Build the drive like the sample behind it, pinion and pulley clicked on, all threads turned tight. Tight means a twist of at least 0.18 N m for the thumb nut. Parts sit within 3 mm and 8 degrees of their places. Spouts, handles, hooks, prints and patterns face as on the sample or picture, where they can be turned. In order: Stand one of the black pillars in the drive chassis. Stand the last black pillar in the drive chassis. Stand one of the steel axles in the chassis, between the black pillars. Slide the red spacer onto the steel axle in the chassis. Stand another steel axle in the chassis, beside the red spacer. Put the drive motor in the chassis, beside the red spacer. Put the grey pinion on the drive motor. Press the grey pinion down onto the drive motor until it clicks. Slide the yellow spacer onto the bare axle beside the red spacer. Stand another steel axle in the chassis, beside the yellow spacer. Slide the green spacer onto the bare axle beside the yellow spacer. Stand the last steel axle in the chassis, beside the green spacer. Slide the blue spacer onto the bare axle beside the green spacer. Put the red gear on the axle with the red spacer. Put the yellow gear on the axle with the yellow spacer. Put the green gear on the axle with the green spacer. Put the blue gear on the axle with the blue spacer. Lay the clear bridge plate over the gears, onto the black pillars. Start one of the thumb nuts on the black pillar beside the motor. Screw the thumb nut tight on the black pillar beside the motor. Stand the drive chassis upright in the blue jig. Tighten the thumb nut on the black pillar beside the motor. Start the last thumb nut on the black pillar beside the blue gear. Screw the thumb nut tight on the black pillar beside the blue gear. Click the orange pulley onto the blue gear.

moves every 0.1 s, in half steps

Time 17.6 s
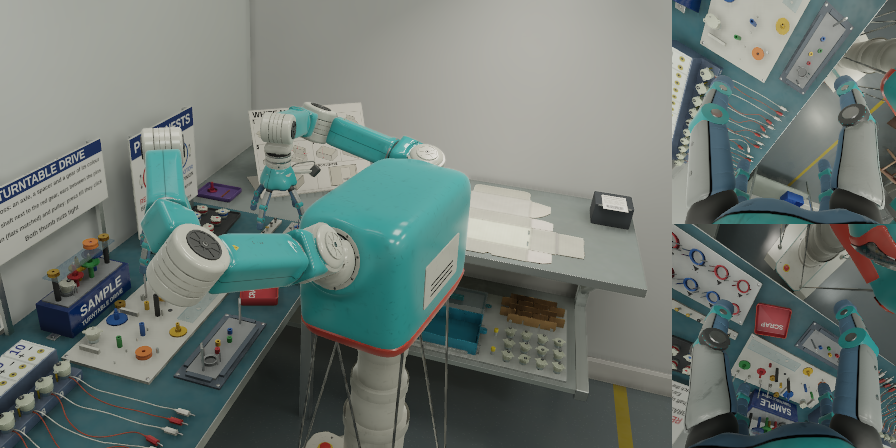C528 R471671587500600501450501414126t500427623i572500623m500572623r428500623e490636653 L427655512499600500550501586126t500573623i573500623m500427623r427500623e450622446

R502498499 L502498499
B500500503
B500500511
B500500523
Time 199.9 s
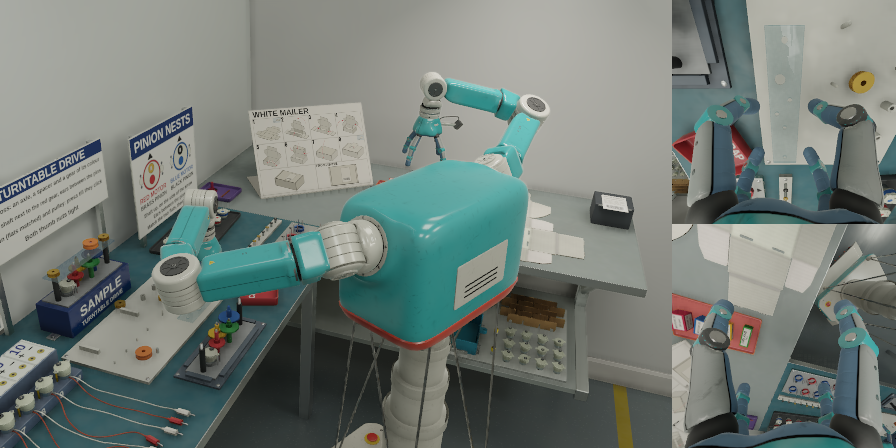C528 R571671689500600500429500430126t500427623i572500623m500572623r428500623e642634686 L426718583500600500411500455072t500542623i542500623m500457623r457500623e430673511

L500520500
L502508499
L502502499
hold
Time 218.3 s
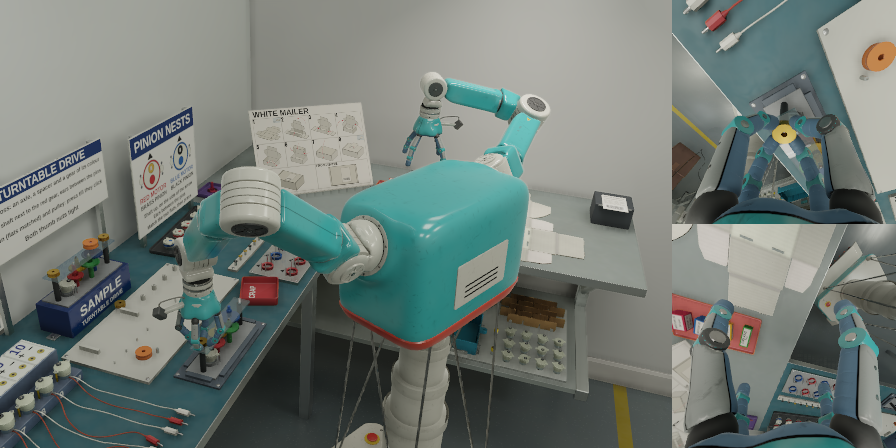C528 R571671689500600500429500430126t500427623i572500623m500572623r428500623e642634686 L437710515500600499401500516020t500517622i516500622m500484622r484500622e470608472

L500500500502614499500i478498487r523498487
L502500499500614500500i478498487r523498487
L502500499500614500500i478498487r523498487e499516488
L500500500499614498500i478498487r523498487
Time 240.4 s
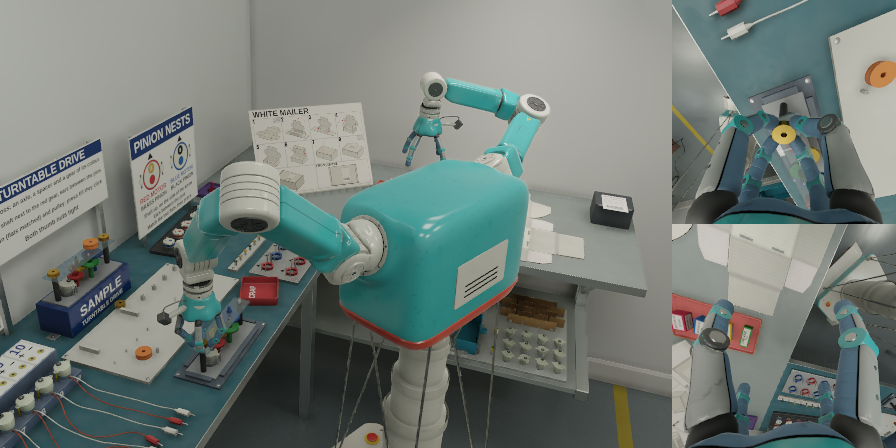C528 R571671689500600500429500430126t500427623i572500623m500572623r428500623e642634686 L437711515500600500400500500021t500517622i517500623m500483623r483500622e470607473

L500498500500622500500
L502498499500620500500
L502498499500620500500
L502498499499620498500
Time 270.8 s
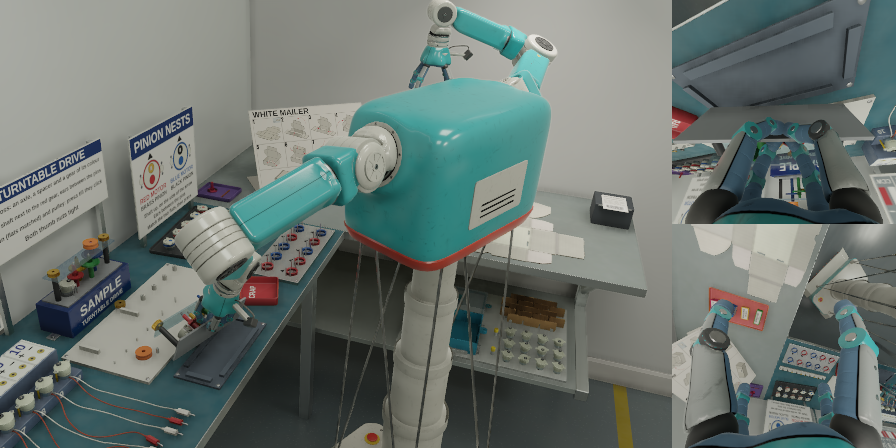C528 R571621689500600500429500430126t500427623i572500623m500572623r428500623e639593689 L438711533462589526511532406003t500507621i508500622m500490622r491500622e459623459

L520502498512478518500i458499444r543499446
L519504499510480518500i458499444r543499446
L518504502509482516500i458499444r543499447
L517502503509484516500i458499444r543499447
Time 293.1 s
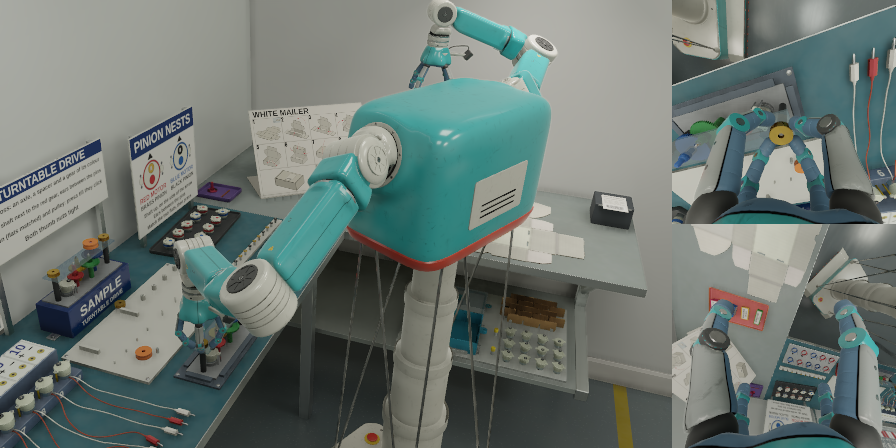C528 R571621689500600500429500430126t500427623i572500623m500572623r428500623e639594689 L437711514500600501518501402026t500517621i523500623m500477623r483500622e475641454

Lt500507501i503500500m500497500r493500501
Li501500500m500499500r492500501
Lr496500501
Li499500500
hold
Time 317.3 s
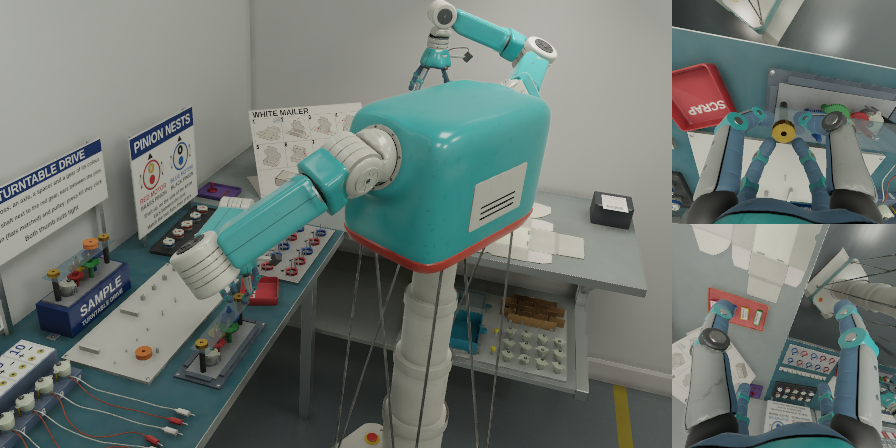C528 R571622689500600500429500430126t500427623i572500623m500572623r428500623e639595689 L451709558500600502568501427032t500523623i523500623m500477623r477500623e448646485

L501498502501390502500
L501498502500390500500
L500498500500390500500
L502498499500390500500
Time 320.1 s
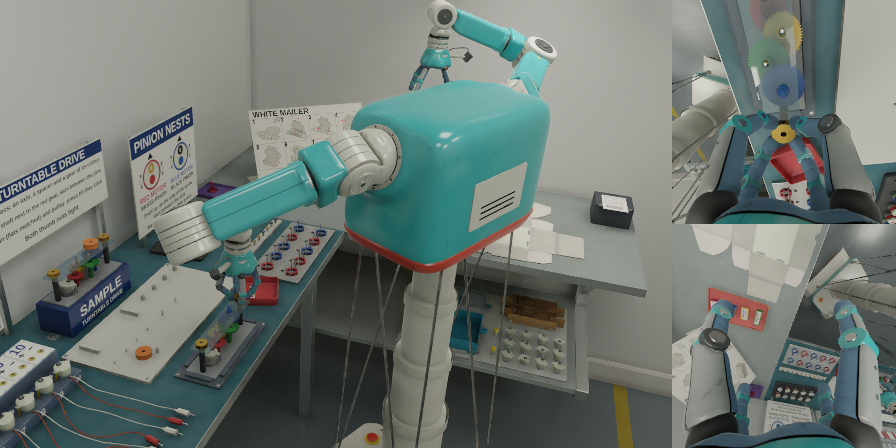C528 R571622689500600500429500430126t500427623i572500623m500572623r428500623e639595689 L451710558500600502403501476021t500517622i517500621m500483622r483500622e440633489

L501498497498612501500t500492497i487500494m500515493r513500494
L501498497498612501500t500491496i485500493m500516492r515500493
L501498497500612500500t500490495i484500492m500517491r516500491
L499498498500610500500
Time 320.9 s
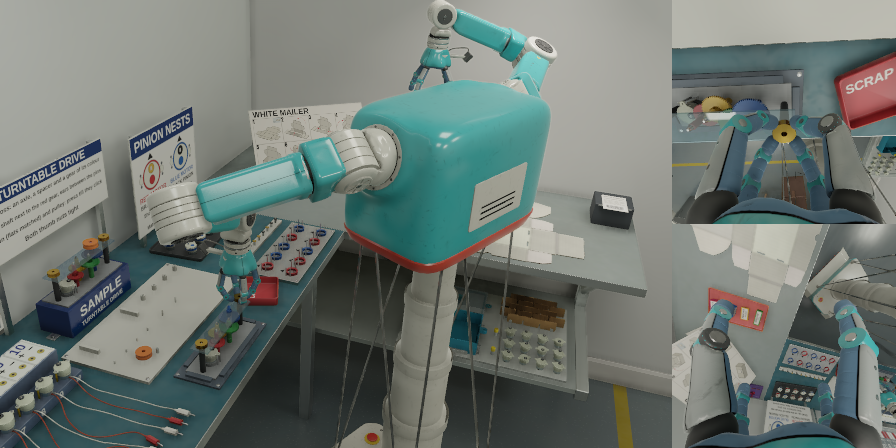C528 R571622689500600500429500430126t500427623i572500623m500572623r428500623e639595689 L451710558500600502461498592023t500518622i518500622m500482622r481500622e436625493

L501498497500514500500t500502500i502500500m500497500r498500500
Li502500500
Lt500501500i501500500r499500500
L500496500500496500500
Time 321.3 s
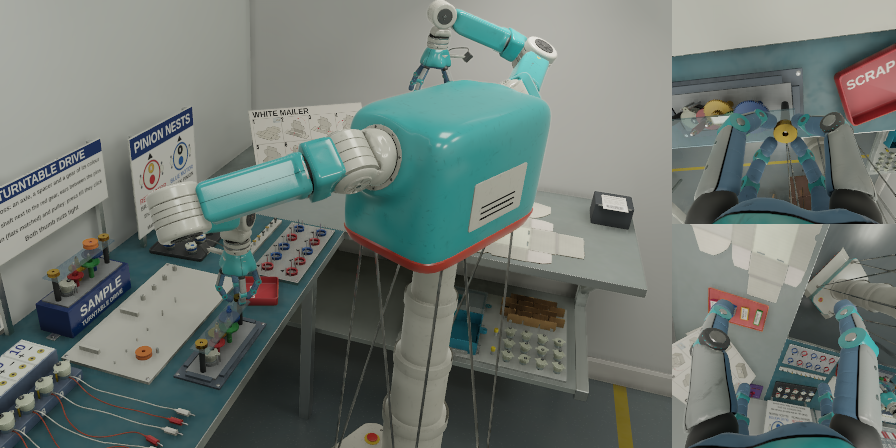C528 R571622689500600500429500430126t500427623i572500623m500572623r428500623e639595689 L451710558500600502463498593027t500520622i520500622m500480622r480500622e436625493

L500496500500474500500
L500496500500448500500
L502496499501422502500
L502496499500402500500
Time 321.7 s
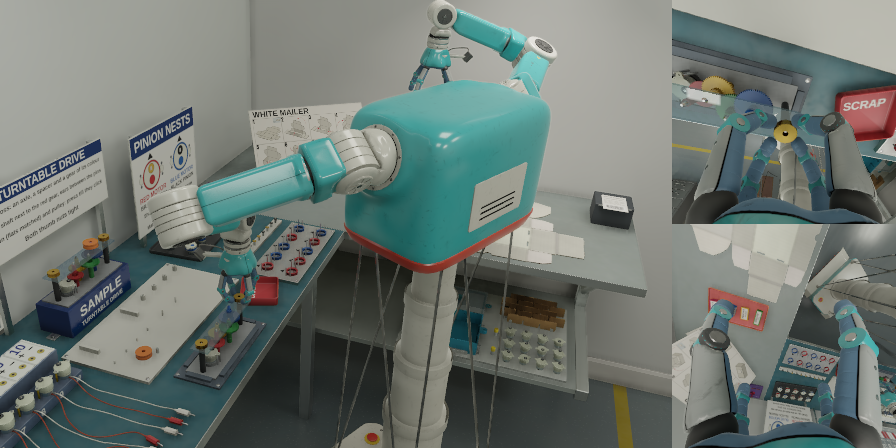C528 R571622689500600500429500430126t500427623i572500623m500572623r428500623e639595689 L451709558500600502427499569028t500520622i520500622m500479622r479500622e437626492

L501498502500390500500
L500498500500388500500
L502498499500390500500t500501500i502500500m500499500r499500500
L502498499500390500500t500502501i503500501m500498501r498500501
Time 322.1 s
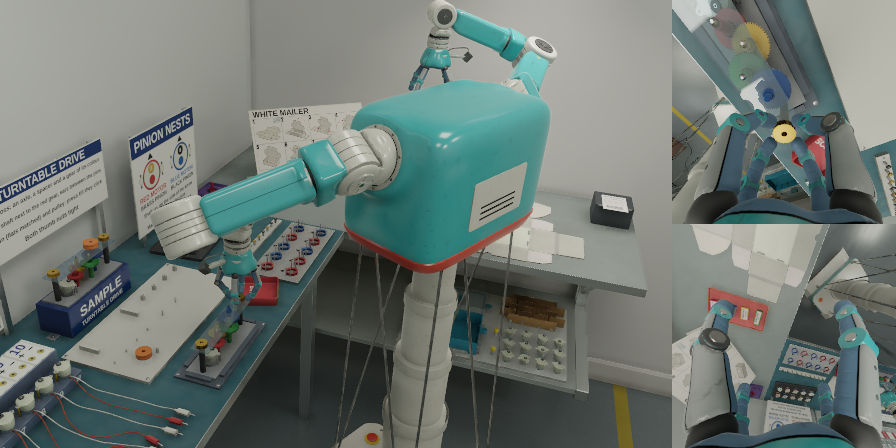C528 R571622689500600500429500430126t500427623i572500623m500572623r428500623e639595689 L451709558500600502400500494028t500521622i520500622m500479622r479500622e439630490

L502498499500388500500t500502501
L500498500500388500500t500502501m500498501
L500498500500390500500r499500500
L500498500500390500500
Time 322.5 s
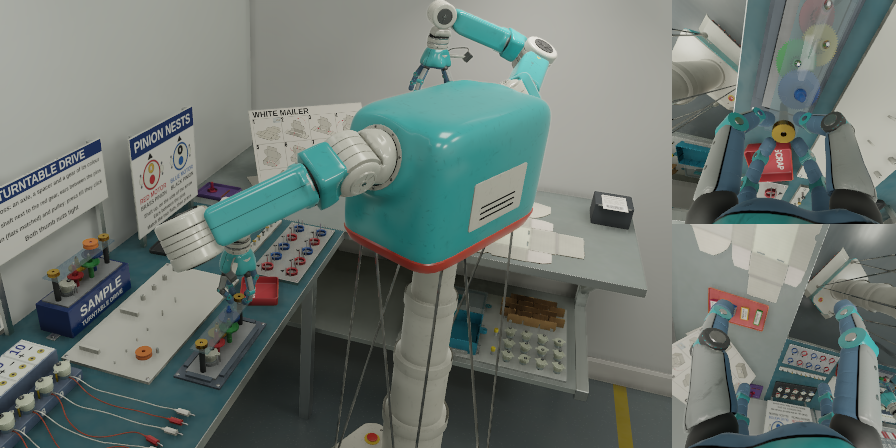C528 R571622689500600500429500430126t500427623i572500623m500572623r428500623e639595689 L451709558500600502436502423032t500523623i522500623m500477623r477500623e441635488

L503496501500390500500
L503496501500388500500
L503498501500388500500
L500498500500390500500
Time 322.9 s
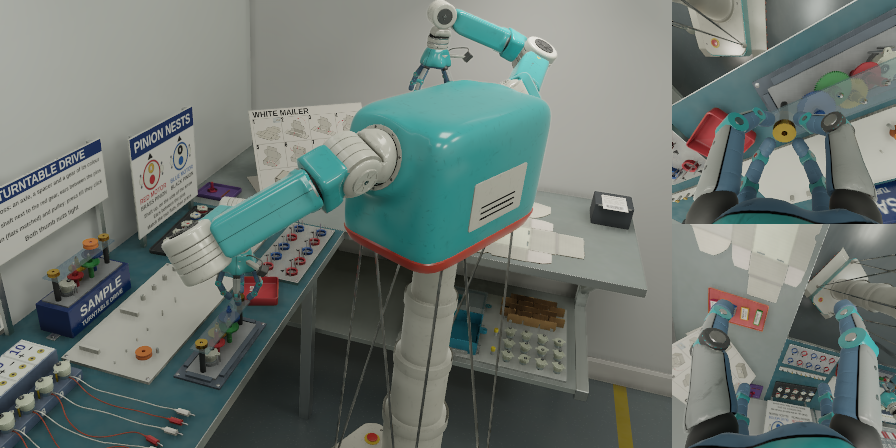C528 R571622689500600500429500430126t500427623i572500623m500572623r428500623e639595689 L451709558501600502513502401032t500523623i522500623m500477623r477500623e445640486

L500498500500390500500
L502498499500388500500
L502498499500388500500
L502498499500390500500
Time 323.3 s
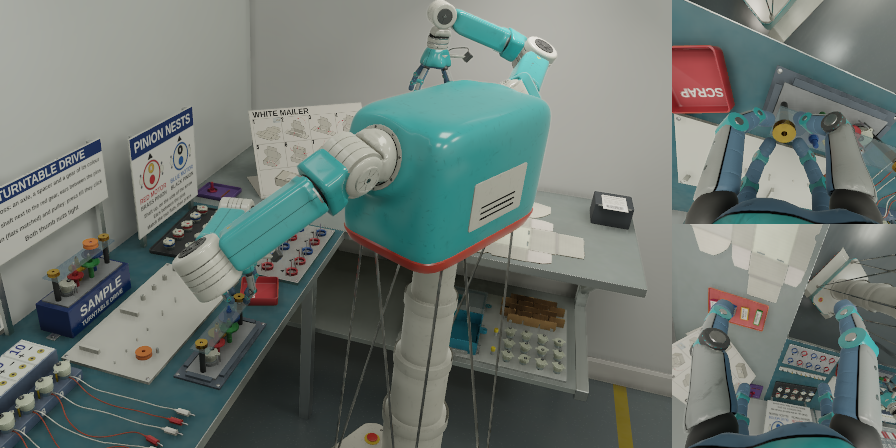C528 R571622689500600500429500430126t500427623i572500623m500572623r428500623e639595689 L451709558501600502581501442032t500523623i522500623m500477623r477500623e449647485

L500498500500390500500
L503498501500390500500
L503498501498390501500
L501498502500392500500t500496500i497500500m500505500r504500500
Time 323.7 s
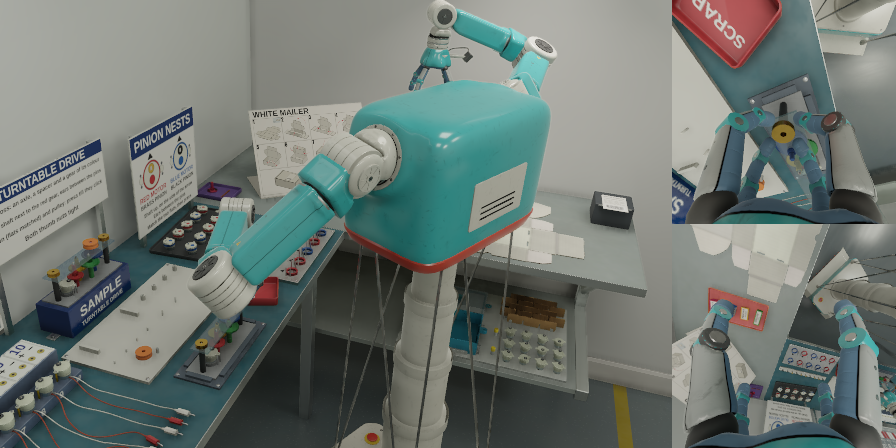C528 R571622689500600500429500430126t500427623i572500623m500572623r428500623e639595689 L451709558500600502598499519032t500523623i522500623m500477623r477500623e455655484

L500498500500408500500t500495500i496500500
L502498499500432500500t500495500m500506500r505500500
L502498499500462500500t500496500i496500500r505500500
L502498499501492502500t500498499i497500499m500505498r503500499
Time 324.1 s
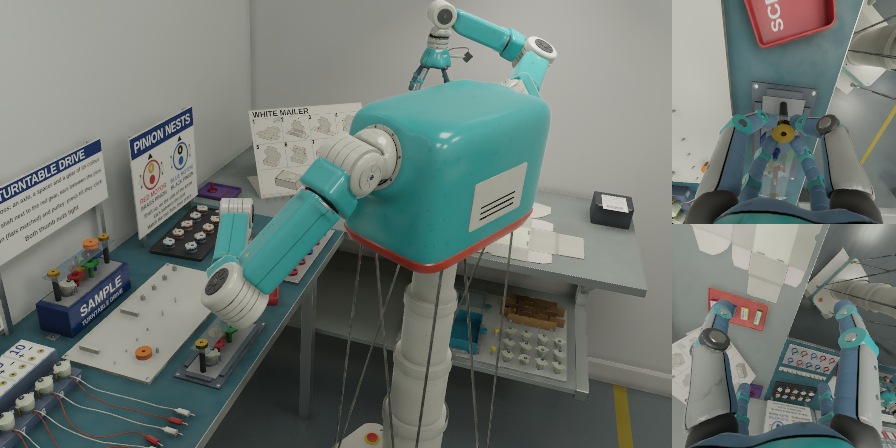C528 R571622689500600500429500430126t500427623i572500623m500572623r428500623e639595689 L451709558501600502582498557023t500518623i519500623m500481624r481500623e461661485

L500500500501524502500t500494497i491500496m500512494r510500495
L500500500500552500500t500489494i484500492m500519490r516500491
L500498500500580500500t500490495i486500493m500517491r515500492
L500498500500600500500t500493496i490500495m500513493r511500494
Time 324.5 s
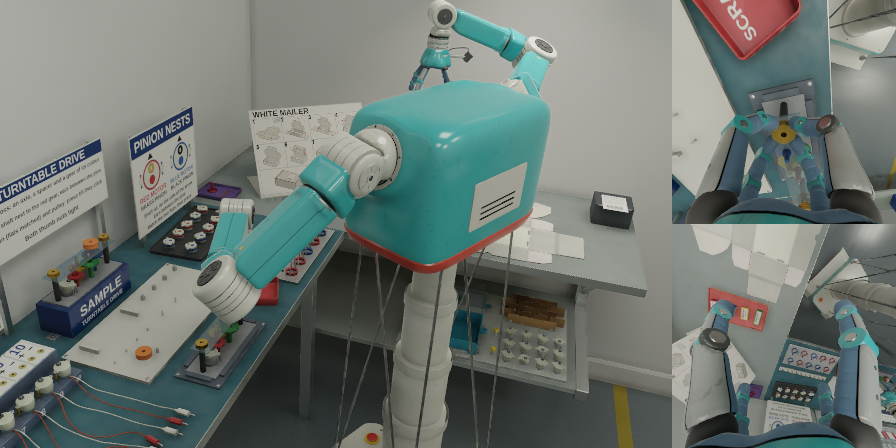C528 R571622689500600500429500430126t500427623i572500623m500572623r428500623e639595689 L451710558500600502599499516021t500516622i517500622m500482623r483500622e457657484

L500498500500608500500m500513494r511500495
L499498498500610500500
L499498498500612500500
L501498497500610500500
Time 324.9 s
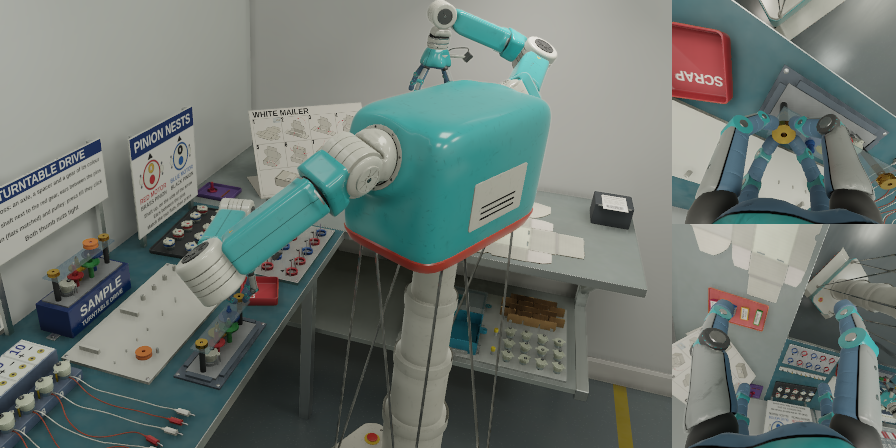C528 R571622689500600500429500430126t500427623i572500623m500572623r428500623e639595689 L451710558500600502579501439021t500516622i517500622m500482623r482500622e450649485

L501498497500610500500
L501498497500612500500
L500498500500612500500
L500498500500610500500
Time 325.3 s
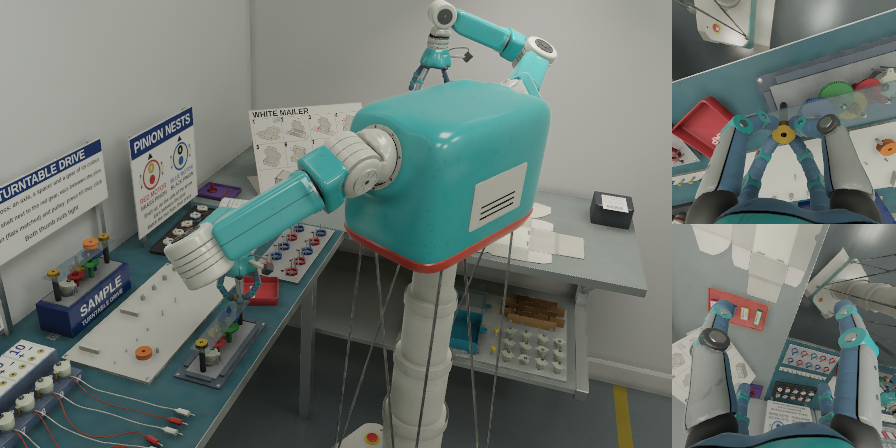C528 R571622689500600500429500430126t500427623i572500623m500572623r428500623e639595689 L451710558500600502510502401021t500516622i517500622m500482623r482500622e446642486

L500498500500610500500
L502498499500612500500
L502498499500612500500
L502498499500612500500
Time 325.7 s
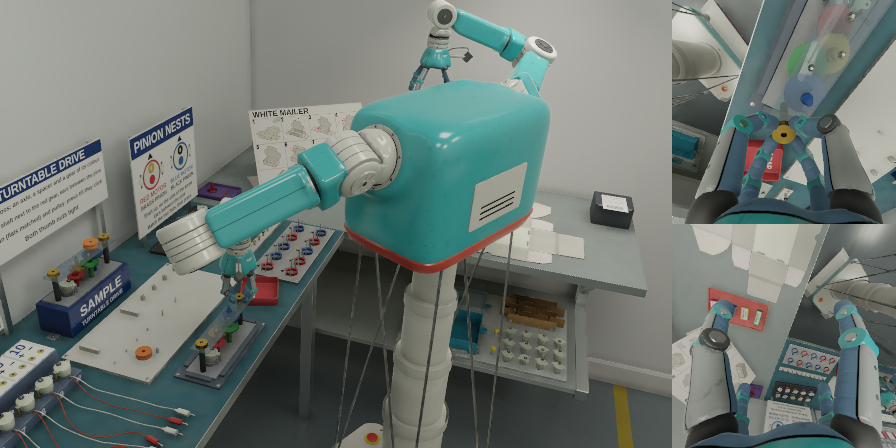C528 R571622689500600500429500430126t500427623i572500623m500572623r428500623e639595689 L451710558500600502434501425021t500516622i517500622m500482623r482500622e442636488

L502498499500610500500
L499498498500610500500
L499498498500612500500
L499498498500612500500
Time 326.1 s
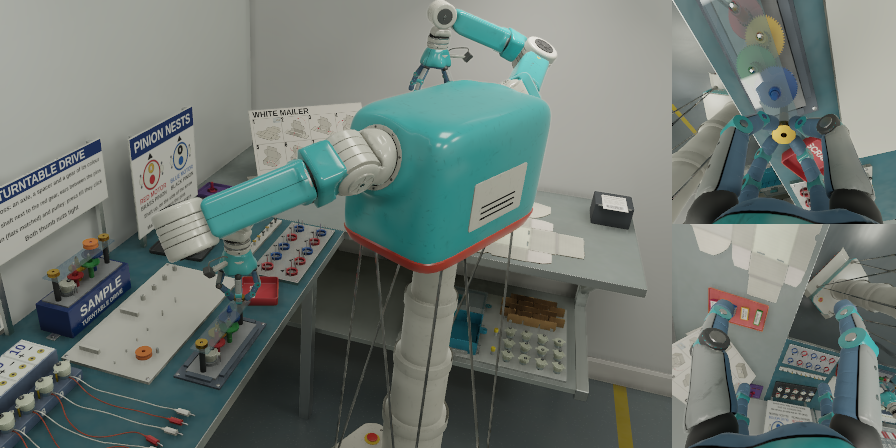C528 R571622689500600500429500430126t500427623i572500623m500572623r428500623e639595689 L451710558500600502400500496021t500516622i517500622m500482623r482500622e439631490

L501498497500610500500
L501498497500610500500
L502498499500612500500
L501498497501608502500t500495497i492500496m499511495r510500495
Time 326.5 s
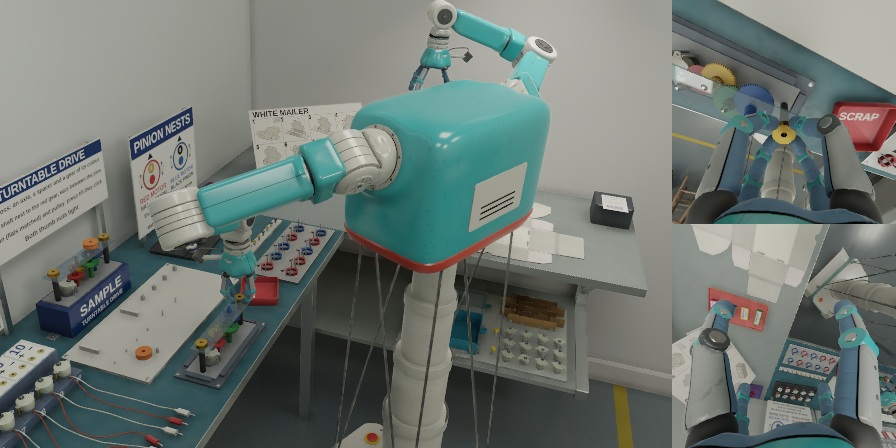C528 R571622689500600500429500430126t500427623i572500623m500572623r428500623e639595689 L451710558500600502429499570021t500516622i517500622m500482623r482500622e437627492

L501498497501592502500t500498499i497500499m500504499r503500499
L501498497498568501500t500501500i501500500m500499500r499500500
L501498497498538501500t500502500i502500500m500498500r498500500
Lt500502500i503500500m500496500r497500500
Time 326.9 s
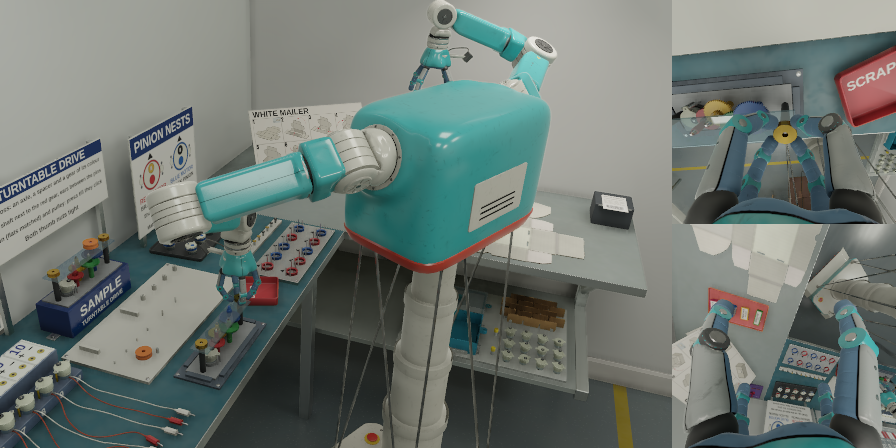C528 R571622689500600500429500430126t500427623i572500623m500572623r428500623e639595689 L451710558500600502463498593025t500519622i518500622m500481623r480500623e436625493

Lm500497500
Lt500501500
L500498500502496499500
L500496500502476499500
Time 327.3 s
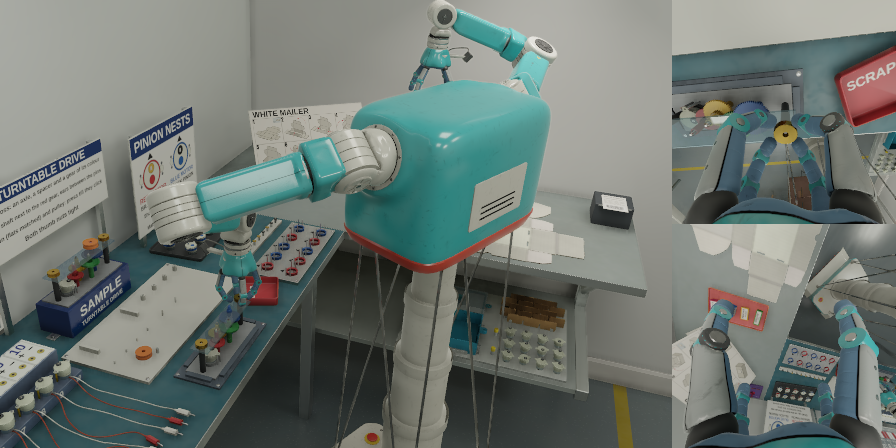C528 R571622689500600500429500430126t500427623i572500623m500572623r428500623e639595689 L451710558500600502461498592028t500520622i520500622m500479623r478500623e436625493

L500494500500448500500i501500500m500499500
L503496501500420500500t500502500i502500501
L503498501500400500500t500502501m500499500r499500500
L500498500500392500500t500502501i502500501m500499500
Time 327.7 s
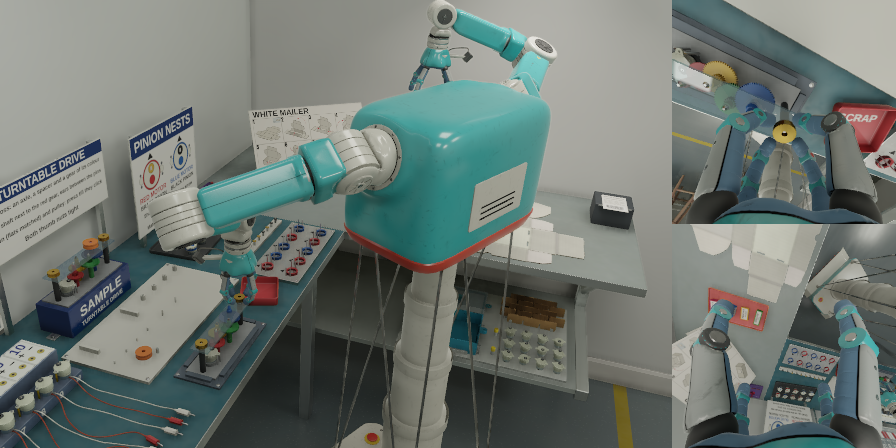C528 R571622689500600500429500430126t500427623i572500623m500572623r428500623e639595689 L451710558500600502415499552031t500522623i521500623m500478623r478500623e437627492

L500498500500390500500
L502498499500390500500t500501500i502500500
L502496499500388500500
L502496499500388500500i501500500
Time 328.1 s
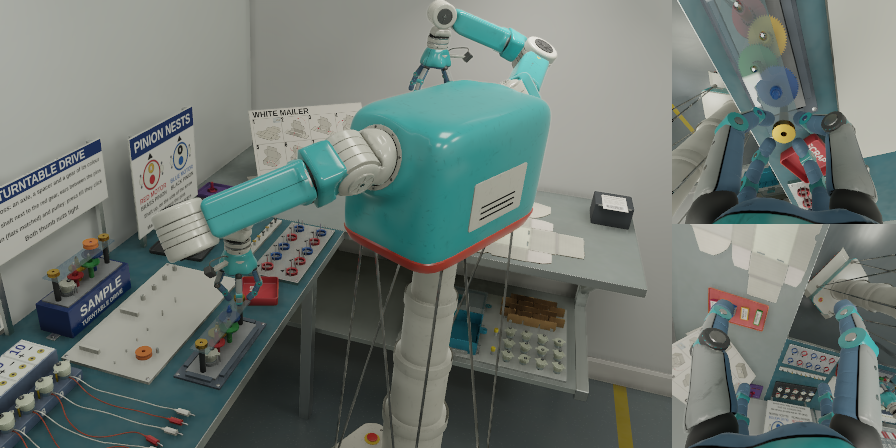C528 R571622689500600500429500430126t500427623i572500623m500572623r428500623e639595689 L451710558500600502404501473033t500523623i523500623m500477623r477500623e439631489

L500498500500388500500
L500498500500390500500
L500498500500390500500
L502498499500388500500
